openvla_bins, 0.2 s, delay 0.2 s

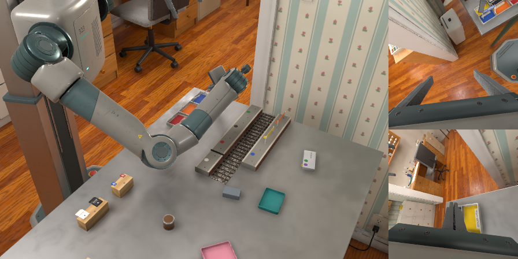R 68 -159 1542, -24 -2 97, 49 86 14, 2. L -28 -519 1695, 38 75 54, -73 60 -32, 128. Base. Camera 900, 0 -78 -63

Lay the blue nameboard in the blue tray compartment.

128 131 130 128 128 128 6 128 128 128 128 128 128 255 128 128 128
